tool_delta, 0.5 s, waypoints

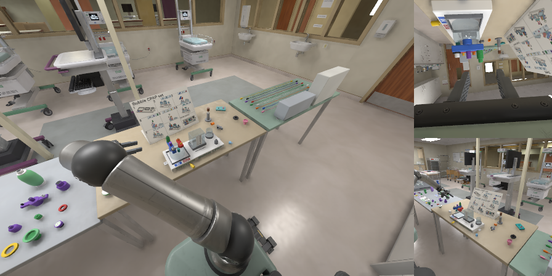R -350 510 469, 70 33 63, -67 -1 75, 46. Base. Camera 706, 0 69 72, 100 0 0

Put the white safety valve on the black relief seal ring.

R499500501500500500500 B500510501
